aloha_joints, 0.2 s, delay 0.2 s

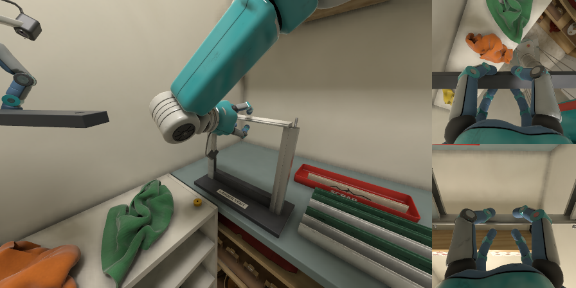R joints 105 10 -122 80 63 -108 99, 552 -170 284, 58 -80 -15, 64 34 69, 43, tips 0 -28 123, 28 0 123, 0 28 123, -28 0 123. L joints 86 65 -64 119 -77 94 9, 383 216 338, 0 -1 -100, 44 -90 1, 37, tips 0 25 122, 25 0 122, 0 -25 122, -24 0 122. Torso joints 511. Base. Head -12 21. Camera 168 -19 364, 91 -19 -36, -20 -98 0
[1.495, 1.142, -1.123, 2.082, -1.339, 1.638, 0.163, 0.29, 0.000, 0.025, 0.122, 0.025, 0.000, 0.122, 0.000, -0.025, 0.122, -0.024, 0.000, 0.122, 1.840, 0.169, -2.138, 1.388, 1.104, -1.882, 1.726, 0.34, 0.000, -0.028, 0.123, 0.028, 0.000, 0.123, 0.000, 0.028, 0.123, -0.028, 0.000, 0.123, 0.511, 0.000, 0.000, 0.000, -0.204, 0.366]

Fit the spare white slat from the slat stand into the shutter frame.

[1.496, 1.143, -1.122, 2.083, -1.337, 1.639, 0.164, 0.17, -0.001, 0.004, 0.112, 0.001, 0.008, 0.111, -0.006, -0.001, 0.110, 0.006, 0.007, 0.105, 1.835, 0.194, -2.150, 1.391, 1.087, -1.862, 1.717, 0.24, 0.000, -0.020, 0.123, 0.022, 0.000, 0.123, 0.000, 0.022, 0.123, -0.020, 0.000, 0.123, 0.511, 0.000, 0.000, 0.000, -0.205, 0.366]
